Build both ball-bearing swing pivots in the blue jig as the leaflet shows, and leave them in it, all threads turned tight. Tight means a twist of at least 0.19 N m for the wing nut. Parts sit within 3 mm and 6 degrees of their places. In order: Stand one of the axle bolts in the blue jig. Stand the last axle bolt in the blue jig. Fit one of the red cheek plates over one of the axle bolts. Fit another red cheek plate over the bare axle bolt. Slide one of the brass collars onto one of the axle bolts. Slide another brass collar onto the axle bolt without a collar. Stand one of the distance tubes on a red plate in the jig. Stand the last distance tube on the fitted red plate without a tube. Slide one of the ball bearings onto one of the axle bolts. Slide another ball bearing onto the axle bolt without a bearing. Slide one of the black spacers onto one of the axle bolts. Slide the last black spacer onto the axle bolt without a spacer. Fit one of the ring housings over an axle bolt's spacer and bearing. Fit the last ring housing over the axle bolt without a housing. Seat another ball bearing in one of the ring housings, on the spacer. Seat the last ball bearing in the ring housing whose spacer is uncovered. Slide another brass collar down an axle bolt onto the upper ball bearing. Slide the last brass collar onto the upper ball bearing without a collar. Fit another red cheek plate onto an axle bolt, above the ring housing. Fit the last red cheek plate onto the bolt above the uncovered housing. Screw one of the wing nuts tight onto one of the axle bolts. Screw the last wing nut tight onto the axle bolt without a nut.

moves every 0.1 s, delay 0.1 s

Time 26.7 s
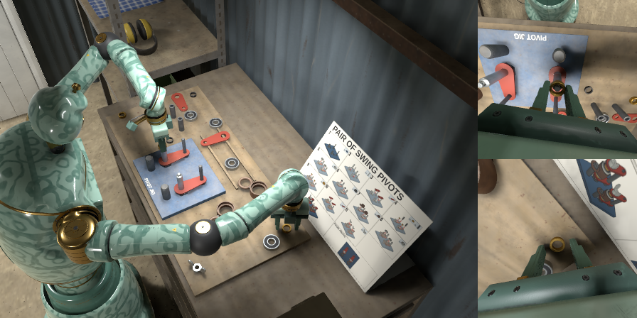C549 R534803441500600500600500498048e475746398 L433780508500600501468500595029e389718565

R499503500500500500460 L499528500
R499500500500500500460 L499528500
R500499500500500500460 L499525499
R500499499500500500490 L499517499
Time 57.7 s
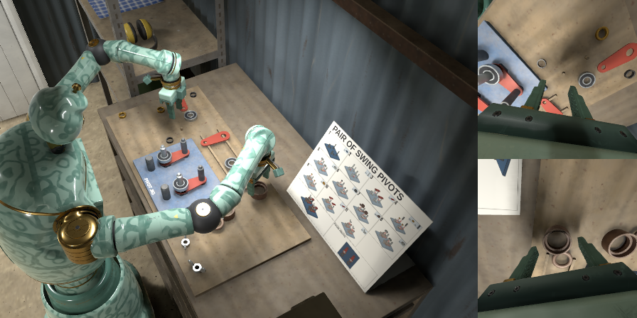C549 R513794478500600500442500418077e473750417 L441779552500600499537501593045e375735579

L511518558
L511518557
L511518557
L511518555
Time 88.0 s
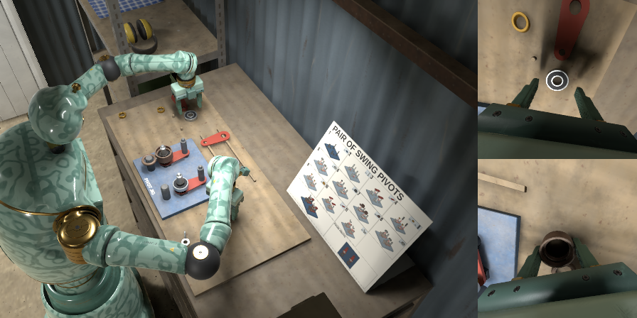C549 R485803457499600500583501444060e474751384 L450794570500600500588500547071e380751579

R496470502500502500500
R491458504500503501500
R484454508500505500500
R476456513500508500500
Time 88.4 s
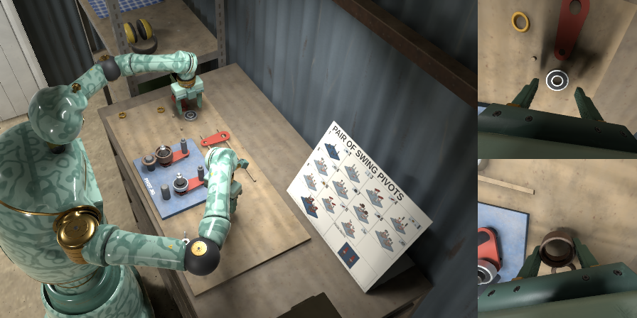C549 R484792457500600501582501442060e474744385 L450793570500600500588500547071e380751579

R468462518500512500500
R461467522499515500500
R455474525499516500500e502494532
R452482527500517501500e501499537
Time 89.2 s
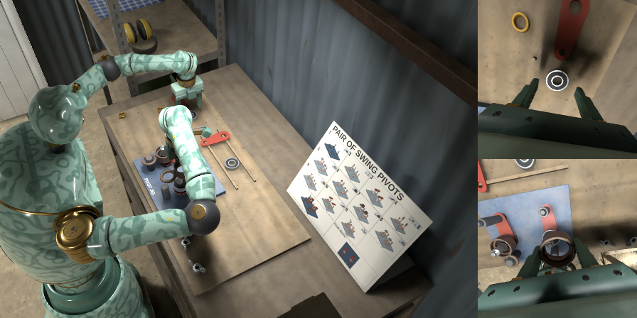C549 R452771475501600500552500414060e474736409 L450793570500600500588500547071e380751579

R495508502
hold
hold
hold
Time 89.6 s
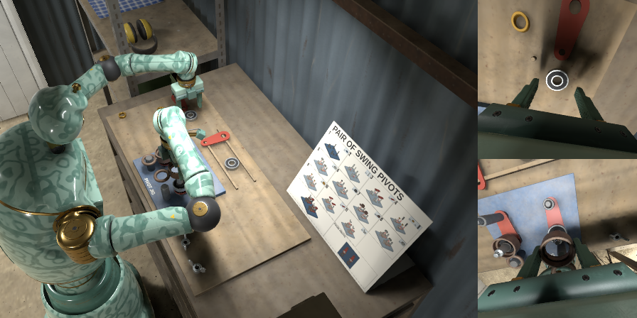C549 R448775477500600500549500413060e474739411 L450794570500600500588500547071e380751579

R500506499 L499508499
R500513499 L499517499
R499521500500500501500 L499520500
R499526500 L500516500
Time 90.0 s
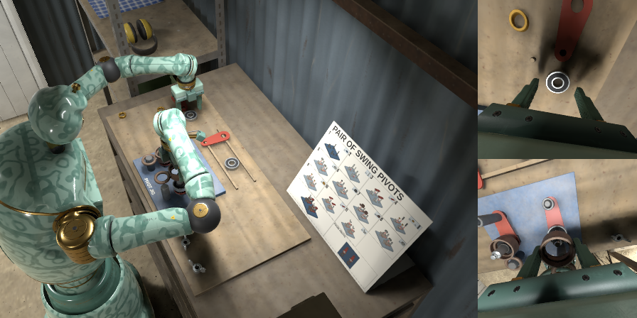C549 R448778477500600500549500413060e474741411 L450797570500600500588500547071e379753579

R499523499 L500509499
R499516499 L499503499500500500460
R499511499 L499499500500500500460
R499509500 L499499500500500500460
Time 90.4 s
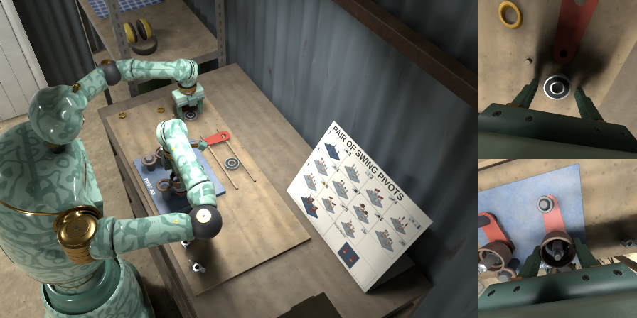C549 R448787477499600500549501413060e474748410 L450802570499600500588500547067e379756579

R500507500 L500499499500500499490
R499506500 L499499499500500499490
R499503499 L499499500500500500490
hold
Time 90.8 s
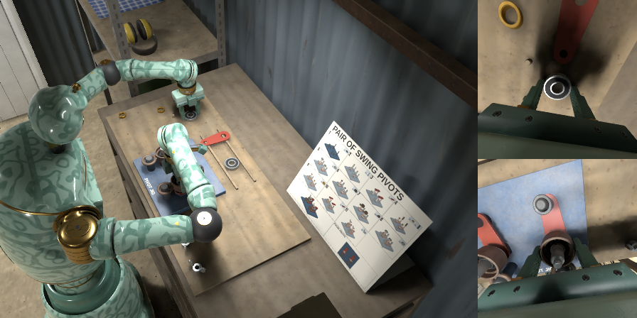C549 R448791477499600500549501413060e474750410 L450802570500600500588500547052e379756579

hold
hold
R499500500
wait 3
R499501500500500500512 L499493499
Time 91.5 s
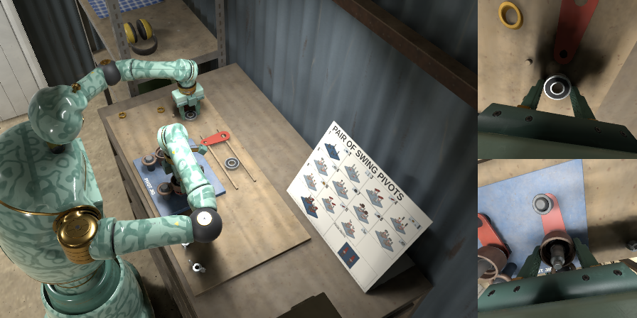C549 R448791477499600500549501413060e475750410 L450802570500600500588500547052e379756579

L499486497
R500500500 L497476491
R500497499 L495469482
R500489499 L491466471
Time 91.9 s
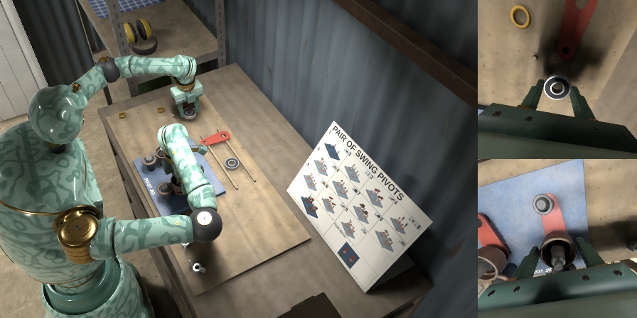C549 R448792477499600500549500413072e474751410 L449795567500600500588500547052e379753579

R501480501 L489469462
R509469507 L487473457
R518461513 L486477453
R531466523 L486479451
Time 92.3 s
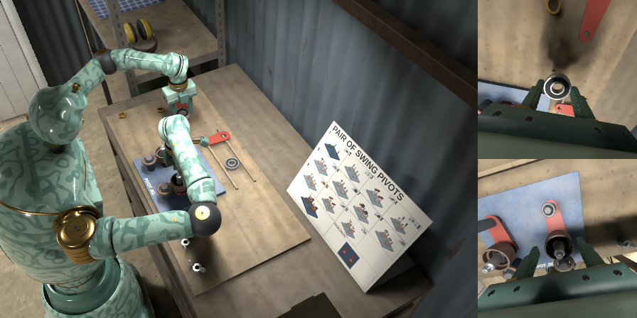C549 R451782479499600500549500413072e474745411 L445783551500600501588499547052e379744579

R542478531500500499497e493480522 L485480450
R549492536 L485481451
R552503538501500499500 L485482451e516481486
R551515537 L485482450
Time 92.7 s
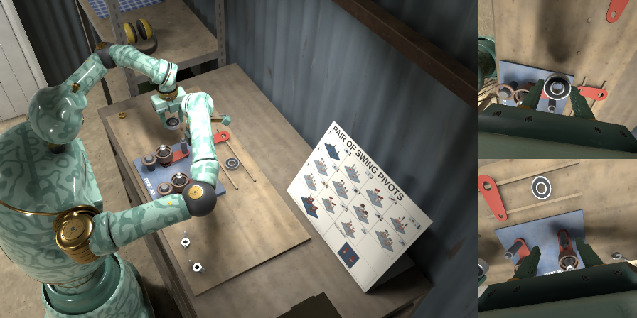C549 R469774493498600499549500413069e471735420 L439775530500600501588499547052e383735575

R548523534 L486484451
R537532527 L488491458
R526538519 L490499467
R515534510501500498500 L493506481
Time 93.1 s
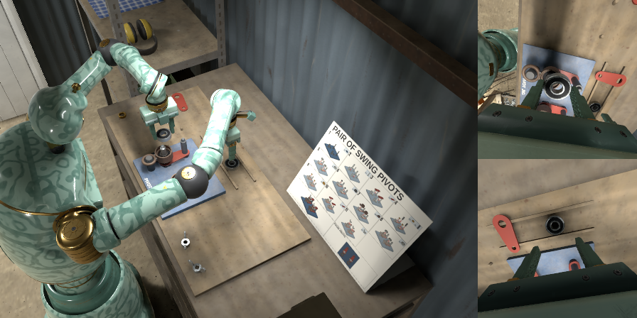C549 R487785506498600500549501413069e465738437 L434770511500600501588499547052e390727568

R506526504 L497510492
R501514501 L499507497
hold
hold
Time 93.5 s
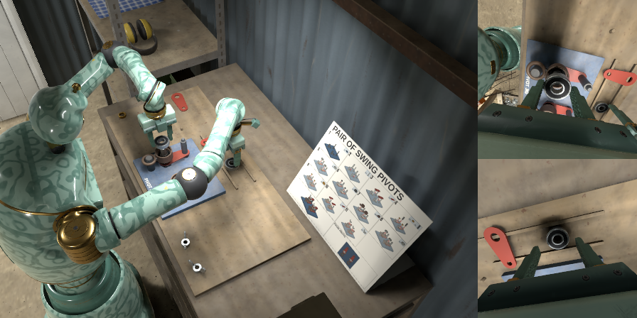C549 R490794508499600500549501413069e464744440 L433773508500600500588500547052e393728567

R499500500
hold
hold
R500508500 L499505499501500500500
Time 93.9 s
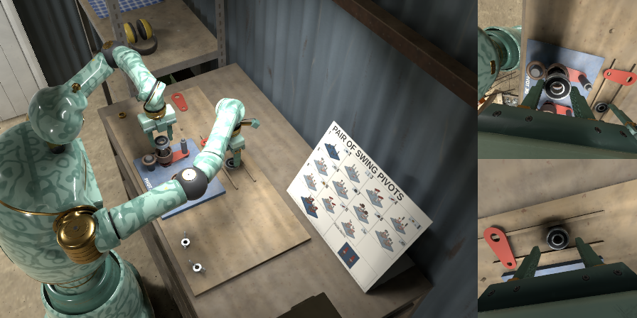C549 R490794508500600500549501413069e464744440 L433773508500600500588500547052e393728567

R500516500 L499511499
R500519499 L499516499
R500516499 L499518500
R499509500 L499516500
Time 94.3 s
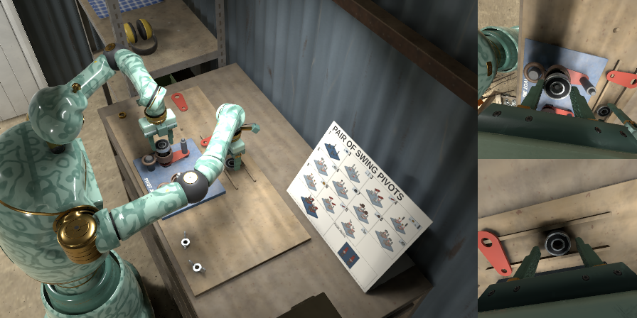C549 R490801508499600500549501413069e464748440 L433779508500600501588500547052e394730567

R499503500500500500460 L499513500
R499500500500500500460 L499510499
R499499499500500500460 L499508500e502509500
R499499500500500500490 L499504500
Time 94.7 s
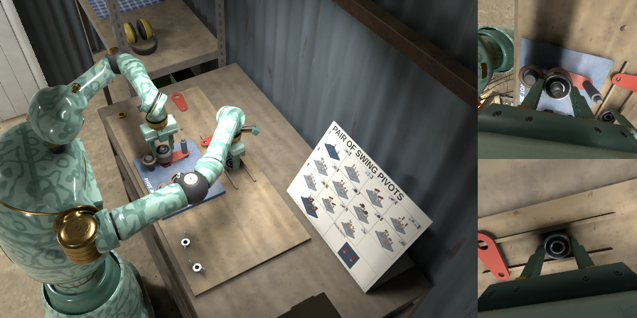C549 R490802508499600500548501413051e464749440 L433785508500600501588499547052e394735568

R500499500500500499490
R500499500500500499490
hold
hold
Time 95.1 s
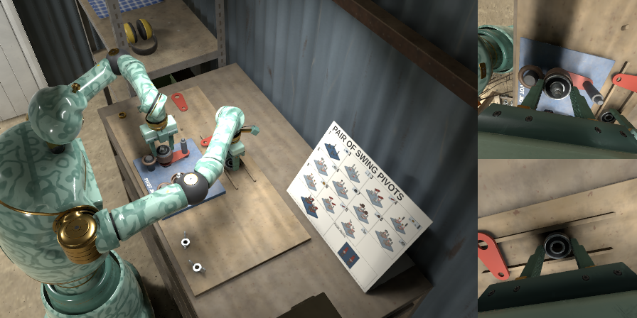C549 R490802508500600500548500413051e464749440 L433785508500600501588499547052e394736568

hold
R499495500 L499502500500500501513
R499489499
R498479498500499500500
R496471497 L500497499
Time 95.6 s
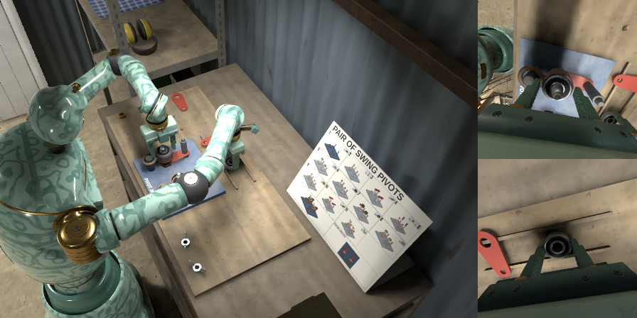C549 R490800508500600500549500413051e464748439 L433786508500600501588500547065e394737568

R492465494500497500500 L499491500
R487464491500496501500 L498485503
R482465488500494501500e506484484 L497483517
R479468485500493500500 L494485532500500500483
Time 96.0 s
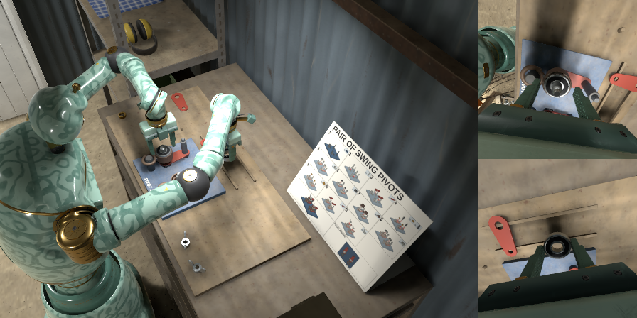C549 R486785505500600501553501415051e466740436 L433781509499600501588500547065e394734568

R474472482500491500500 L491496546
R470474478499489501500 L490507554
R467478476499488501500 L490514556
R465481475500488501500 L490515557
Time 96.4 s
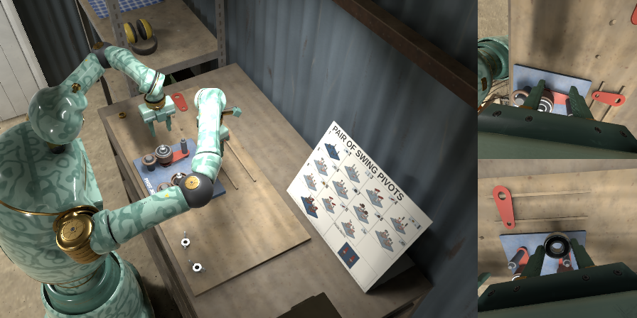C549 R475774497501600501565500424051e469734426 L429781529500600500588500547048e380736577

R463485473500487501500 L489516557
R462488472499487501500 L489517557
R462492473499487501500 L490517557
R464497474499487501500 L490516557
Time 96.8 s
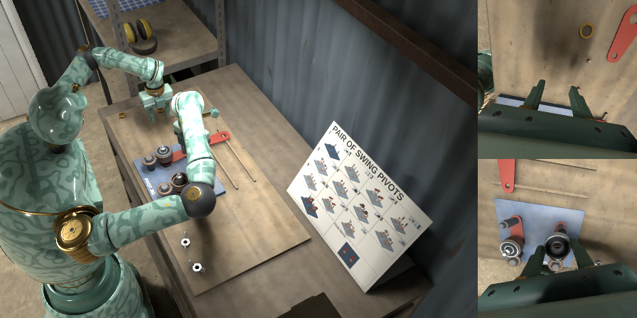C549 R459768485500600501578500437051e471730416 L425788554499600500588501547048e363744585

R472506479499490500500 L490515554
R479513485500493501500 L491514548
R488514492500496501500e504515496 L494511536501500499500
R495511496 L496507523
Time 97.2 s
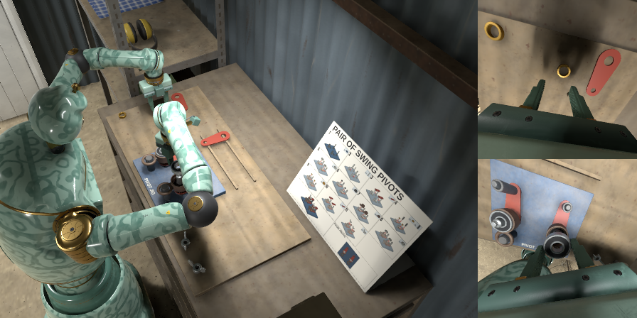C549 R449771477500600501586501448051e473732410 L420794576499600500588501547048e351749587

R498506499 L498502511
hold
hold
R500499499 L500500499
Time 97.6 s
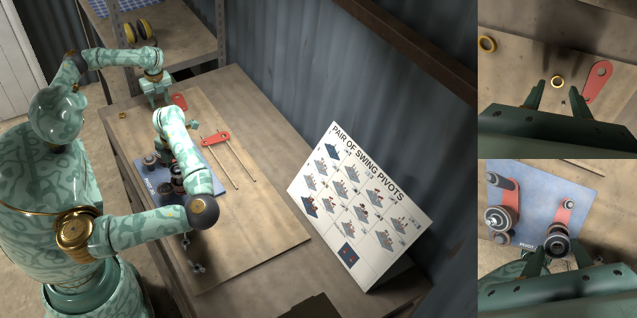C549 R448774477500600500586501448051e473735410 L420795580500600501588500547048e349751587

hold
hold
hold
L500499499
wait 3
R500505500 L500508499
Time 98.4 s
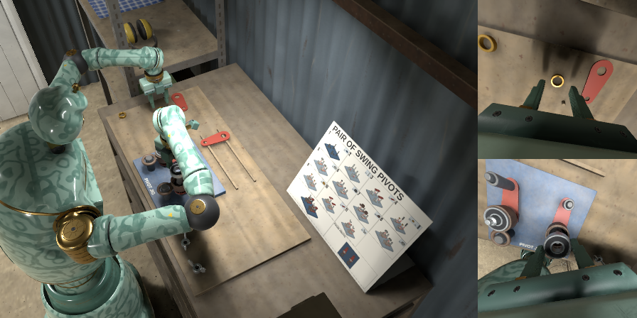C549 R448774477500600500586501448051e473735410 L420796580500600501588500547048e349751587

R500511500 L500517499
R500516500 L500520500
R499518500 L499516500
R499516499 L499509500
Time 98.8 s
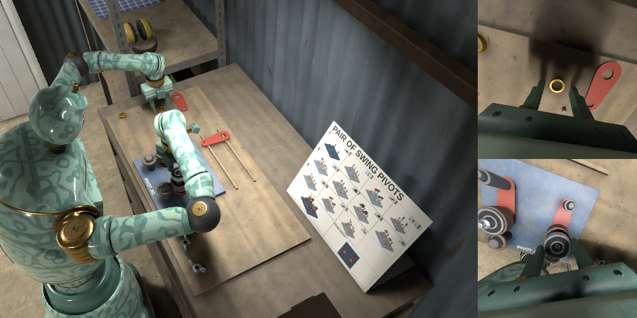C549 R448779477499600500586501448051e474738410 L420802580500600501588500547048e349753587

R499513499 L499503499500500500460
R499510500 L500500499500500500460
R499508500 L500499500500500500460
L499499500500500500490
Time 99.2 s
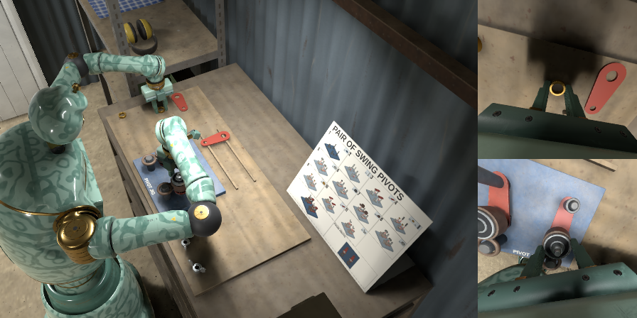C549 R448785477500600500586501448051e474742410 L420804579500600501588500547029e348754587

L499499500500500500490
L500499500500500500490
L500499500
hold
